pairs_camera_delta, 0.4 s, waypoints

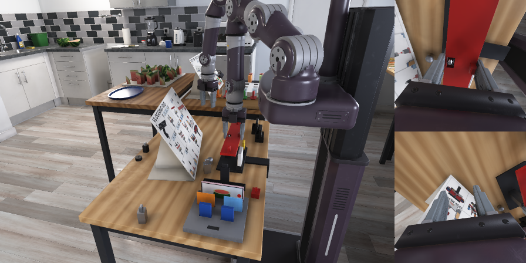R 54 -140 1273, 3 90 42, 77 25 -58, 52. L 156 18 1082, 4 90 42, 96 8 -26, 60. Base. Camera 607, -3 -90 -43

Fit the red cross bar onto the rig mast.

R: position x=+0 y=+0 z=+0 | L: position x=+1 y=+8 z=+3 grip=-10 | base forward=+0 left=+0 turn_left=+0.0
